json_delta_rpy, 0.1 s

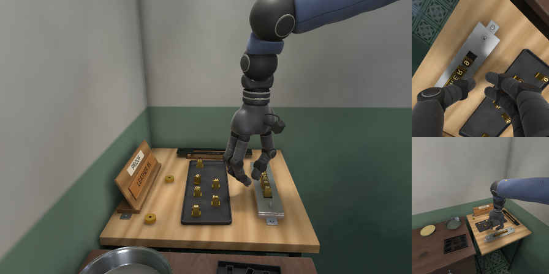R 821 -224 64, 2 4 -100, 40 92 4, 16, tips 0 -20 177, 15 18 178, -15 19 178. Base. Camera 530 341 406, 56 -75 -36, -80 -59 -1

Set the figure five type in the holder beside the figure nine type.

{"arm": {"position": {"x": 25.1, "y": 4.9, "z": -0.2}, "rotation": {"roll": -0.3, "pitch": 0.3, "yaw": 2.4}}}
